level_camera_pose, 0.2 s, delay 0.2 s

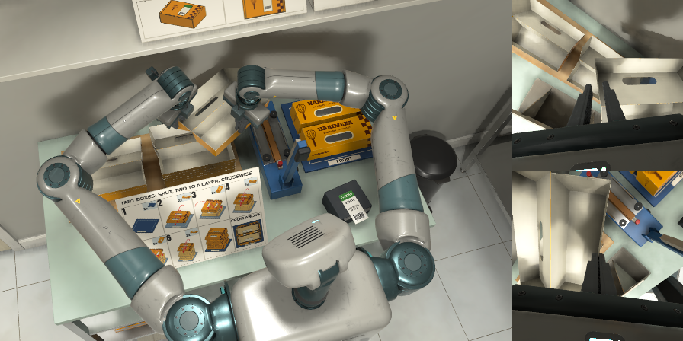R -4 1266 831, -10 99 13, 74 16 -65, 1. L -185 1234 829, -9 96 25, 55 -16 82, 22. Base. Camera 1578, 3 88 48, 100 -3 0
R499816458490599513574516435001 L454809457491596525555484582022 B500500500

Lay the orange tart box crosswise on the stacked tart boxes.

R499816458490599513574516435000 L453806455493596525555483582022
